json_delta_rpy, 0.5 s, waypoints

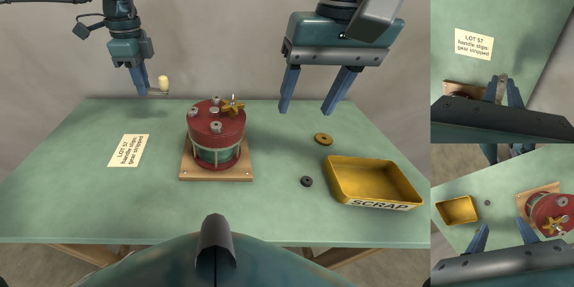R 355 -148 193, 0 0 -100, 8 100 0, 60. L 538 189 128, -1 0 -100, 100 -1 -1, 21. Base. Head 0 46. Camera 110 0 355, 70 0 -72, 0 -100 0

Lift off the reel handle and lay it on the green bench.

{"right": {"position": {"x": 42.1, "y": 99.8, "z": 29.6}, "rotation": {"roll": 0.1, "pitch": -0.2, "yaw": -59.4}}, "left": {"position": {"x": 11.5, "y": 20.6, "z": -103.2}, "rotation": {"roll": -0.1, "pitch": -0.1, "yaw": 0.2}, "grip": 0.00}, "head": {"pan": -0.1, "tilt": -0.1}}
